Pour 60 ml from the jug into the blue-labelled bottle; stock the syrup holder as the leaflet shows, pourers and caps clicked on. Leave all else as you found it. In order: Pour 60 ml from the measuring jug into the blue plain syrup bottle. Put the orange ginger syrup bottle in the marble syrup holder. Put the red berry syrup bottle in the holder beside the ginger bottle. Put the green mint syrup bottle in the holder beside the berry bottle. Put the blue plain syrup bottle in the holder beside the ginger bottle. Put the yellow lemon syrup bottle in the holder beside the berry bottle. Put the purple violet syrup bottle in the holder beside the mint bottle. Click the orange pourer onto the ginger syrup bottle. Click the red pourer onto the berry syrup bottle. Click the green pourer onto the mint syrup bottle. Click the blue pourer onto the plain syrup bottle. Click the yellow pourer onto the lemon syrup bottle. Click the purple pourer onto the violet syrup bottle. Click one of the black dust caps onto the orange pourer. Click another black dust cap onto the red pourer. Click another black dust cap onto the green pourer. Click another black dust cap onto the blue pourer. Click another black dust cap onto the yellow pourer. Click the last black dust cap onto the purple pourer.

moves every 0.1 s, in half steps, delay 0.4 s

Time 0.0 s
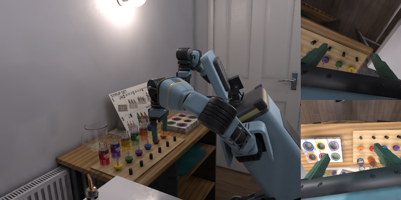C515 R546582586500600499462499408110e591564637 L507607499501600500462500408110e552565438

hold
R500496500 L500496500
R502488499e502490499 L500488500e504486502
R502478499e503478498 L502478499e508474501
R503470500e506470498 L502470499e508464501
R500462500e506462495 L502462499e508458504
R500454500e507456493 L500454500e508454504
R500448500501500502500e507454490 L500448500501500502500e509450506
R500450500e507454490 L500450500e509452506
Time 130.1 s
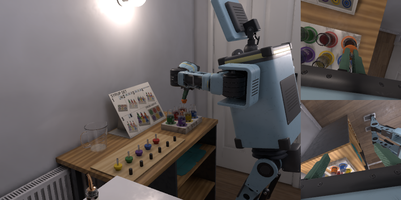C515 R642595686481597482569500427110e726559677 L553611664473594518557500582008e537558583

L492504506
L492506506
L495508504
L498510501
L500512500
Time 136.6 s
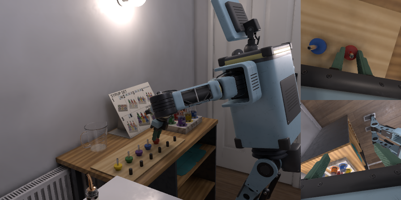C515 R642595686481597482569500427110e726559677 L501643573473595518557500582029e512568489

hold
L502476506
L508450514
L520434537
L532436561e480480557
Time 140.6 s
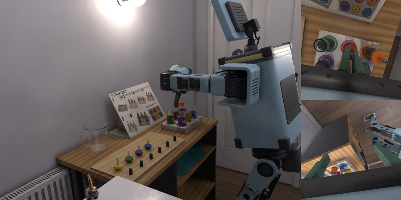C515 R642595686481597482569500427110e726559677 L538613649472594518556501583008e523559568

L499512498
L499516498
L499522498
L497524500
L498500501500500500500
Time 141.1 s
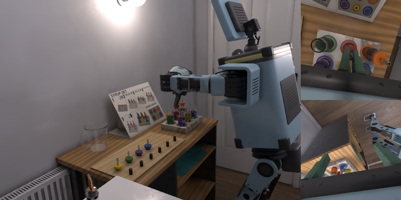C515 R643595686481597482569500427110e726559677 L538616649472594518556501583008e523561568

L497500500
hold
hold
L500502500500500500500
hold
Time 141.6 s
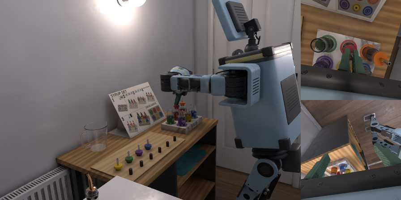C515 R643595685481597482569500427110e726559677 L538616649472594518556501583008e523561569

L499502498500500500518
hold
hold
hold
hold
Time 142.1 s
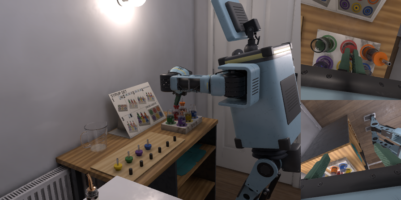C515 R643595686481597483569500427110e726559677 L538616649472594518556501583008e523561568

hold
L500474500
L499446498499500498503
L492434486
L482446466500498500500
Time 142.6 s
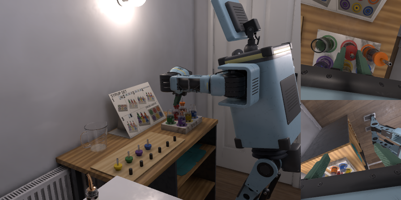C515 R642595686481597482569500427110e726559677 L538616649472594518556501583026e523561568

L466472440500494500500
L454502420500494500500
L449516409500494500500e456504413
L450518408500494500500
L451518409499494498500
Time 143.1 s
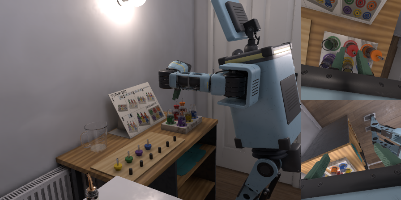C515 R643595686481597482569500427110e726559677 L536604646473594518556500583029e520555565

L450520408497494500500
L450518408498494501500
L449518406500492500500
L450518408499492498500
L451518409499494498500e500502401
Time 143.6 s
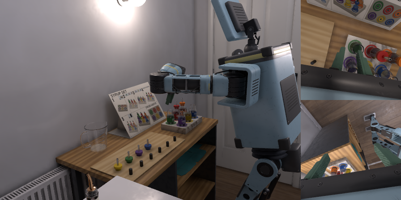C515 R642595686481597482569500427110e726559677 L524607625472594517552500586029e509557541

L449518409500494500500e507500401
L449518409498494501500e513502402
L450520408498494501500
L451518409500494500500
L450516408500494500500
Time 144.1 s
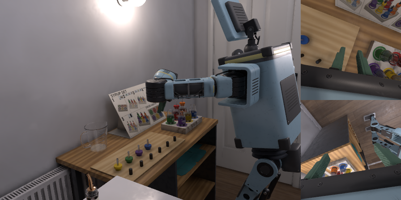C515 R642595686481597482569500427110e726559677 L508612597471595515546500589029e506559514

L450516408500494500500
L449518409500494500500
L449518409500492500500
L450518408500492500500
L449518406498494501500
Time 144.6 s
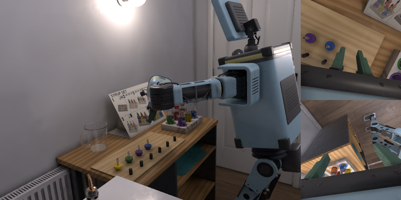C515 R642595686481597482569500427110e726559677 L496617575470595513541500591029e511560488

L450520408498494501500
L450520408500494500500
L454522413500494500500
L458522422500494500500
L466522440
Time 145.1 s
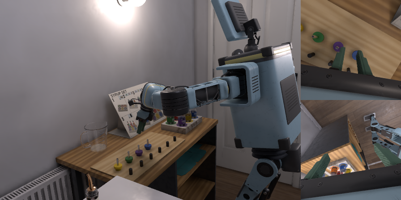C515 R642595686481597482569500427110e726559677 L482621549470595511535500594029e522560468

L480520463498498501500
L491512481
hold
hold
hold
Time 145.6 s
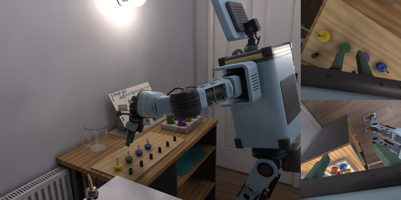C515 R642595685481597482569500427110e726559677 L469628525469595510530500595029e530559459

L500520503
L500538503502500499500
L501546502
L503546500
L503542500
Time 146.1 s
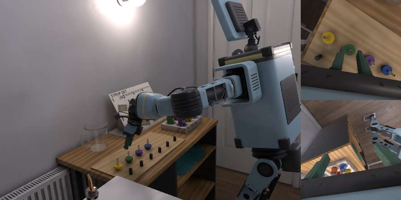C515 R642595686481597482569500427110e726559677 L467629523469595509530501595029e530559459

L500530500
L500516500500498500500
L500506500
hold
L500500500500500500471
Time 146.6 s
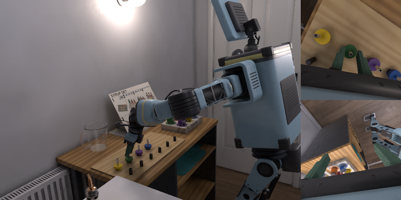C515 R642595686481597482569500427110e726559677 L468640524470595510530500595029e528561461

hold
hold
hold
hold
hold
